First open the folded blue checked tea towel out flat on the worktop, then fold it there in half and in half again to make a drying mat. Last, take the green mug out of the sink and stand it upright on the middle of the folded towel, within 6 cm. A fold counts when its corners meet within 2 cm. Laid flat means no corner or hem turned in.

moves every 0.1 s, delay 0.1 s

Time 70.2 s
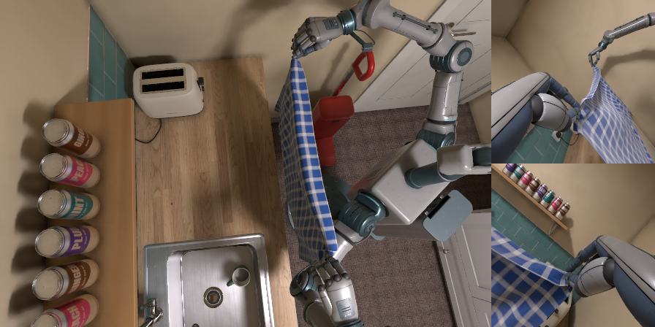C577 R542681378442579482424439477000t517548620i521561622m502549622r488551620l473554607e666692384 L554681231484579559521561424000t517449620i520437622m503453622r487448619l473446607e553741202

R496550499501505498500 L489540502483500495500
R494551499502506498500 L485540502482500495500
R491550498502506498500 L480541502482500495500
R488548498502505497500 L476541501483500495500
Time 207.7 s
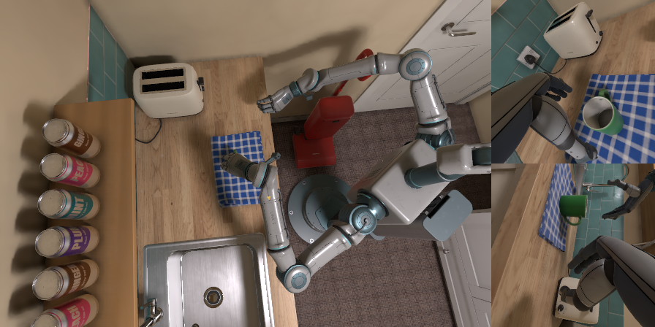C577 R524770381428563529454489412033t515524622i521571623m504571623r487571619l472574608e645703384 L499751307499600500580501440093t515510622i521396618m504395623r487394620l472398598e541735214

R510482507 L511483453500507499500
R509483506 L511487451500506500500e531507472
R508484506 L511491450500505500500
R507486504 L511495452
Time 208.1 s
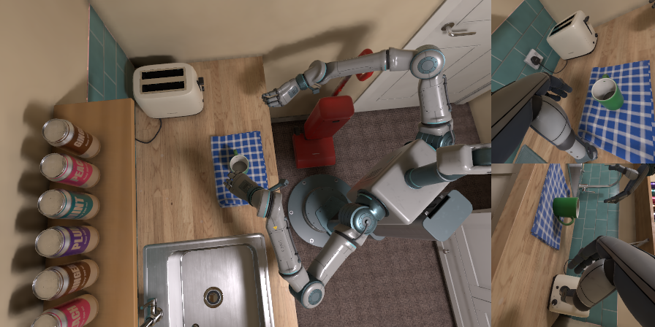C577 R529762384428563529454489412033t515524622i521571623m504571623r487571619l472574608e650696381 L503742287499600501573501432093t515510622i521396618m504395623r487394620l472398598e553739202

R505493502 L507498470499501499500
hold
R499501502 L499501501
hold
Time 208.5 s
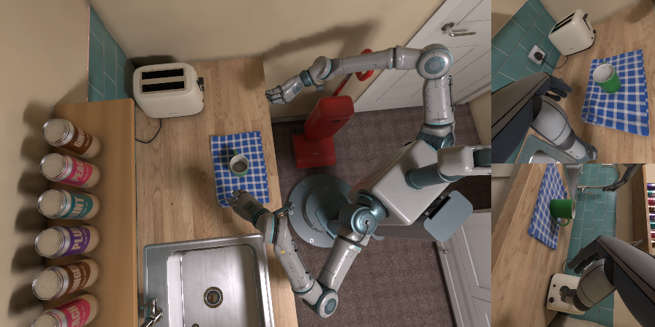C577 R532758384428563529454489412033t515524622i521571623m504571623r487571619l472574608e652693380 L507741273500600501571501430093t515510622i521396618m504395623r487394620l472398598e562742196

L500500500500500500500
hold
R500499499
hold
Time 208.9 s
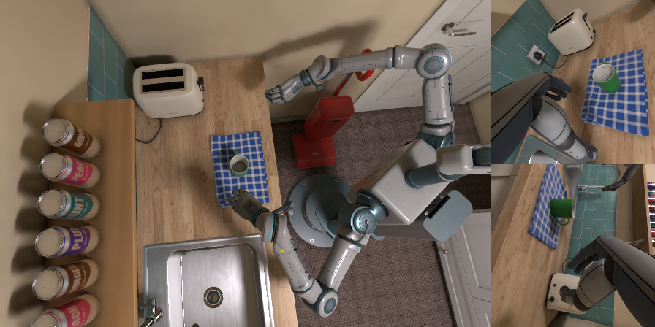C577 R531758385428563529454489412033t515524622i521571623m504571623r487571619l472574608e652693380 L506741274500600500571500430093t515510622i521396618m504395623r487394620l472398598e562742196

R500500500 L499500501
hold
hold
hold
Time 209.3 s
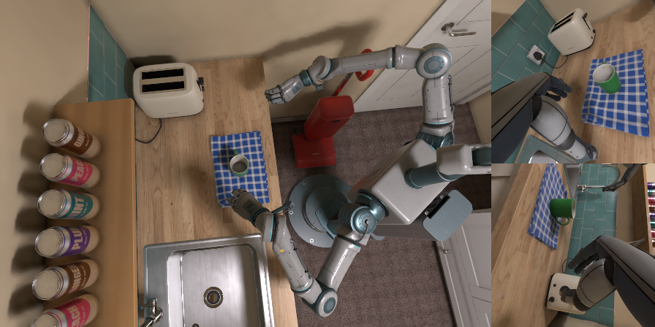C577 R531758385428563529454489412033t515524622i521571623m504571623r487571619l472574608e652693380 L506741274500600500571500430093t515510622i521396618m504395623r487394620l472398598e562742196

hold
hold
hold
hold
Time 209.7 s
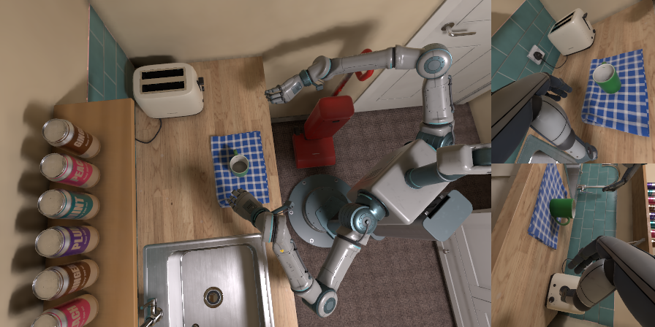C577 R531758385428563529454489412033t515524622i521571623m504571623r487571619l472574608e652693380 L506741274500600500571500430093t515510622i521396618m504395623r487394620l472398598e562742196

hold
hold
hold
hold
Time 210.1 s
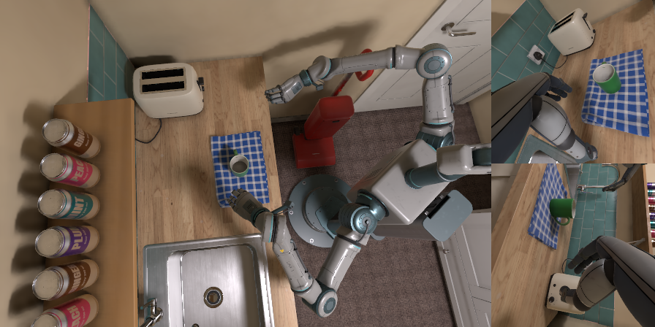C577 R531758385428563529454489412033t515524622i521571623m504571623r487571619l472574608e652693380 L506741274500600500571500430093t515510622i521396618m504395623r487394620l472398598e562742196

done
